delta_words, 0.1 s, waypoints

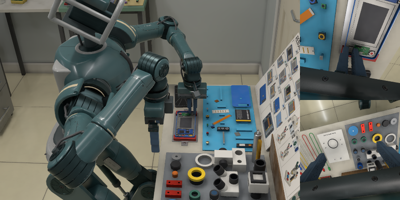R -24 734 896, 0 100 0, 11 0 99, 110. L 108 1030 1390, 0 100 0, -99 0 11, 8. Base. Camera 1061, -3 57 82, 100 6 0

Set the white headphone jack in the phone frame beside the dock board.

R right 0 cw 1 L right 0 tipaway 0 open 5 B500500500
